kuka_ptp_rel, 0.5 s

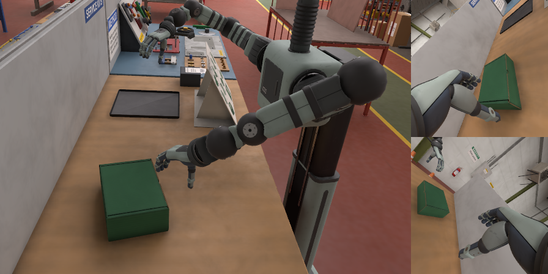R joints 108 86 98 114 49 -22 -89, 477 -276 330, 30 30 -90, 63 65 43, 74, tips 13 -4 105, 17 83 105, 3 83 105, -11 84 102. L joints 159 54 -2 112 0 -25 -82, 481 284 208, 12 -16 -98, -63 75 -20, 75, tips 13 4 105, 18 -83 105, 3 -83 105, -11 -83 102. Torso joints 785. Base. Camera 621 1020 747, -23 -84 -49, -97 23 7

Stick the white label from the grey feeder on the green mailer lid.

R: PTP_REL {A1 -0.05, A2 -0.23, A3 -0.04, A4 -0.13, A5 -0.02, A6 0.11, A7 0.02}
R: GRIP(74.2)
L: PTP_REL {A1 -0.31, A2 0.00, A3 0.14, A4 -0.28, A5 -0.08, A6 -0.14, A7 0.00}
L: GRIP(74.3)
SET_base({forward -75.4, left -120.3, turn_left -2.91})
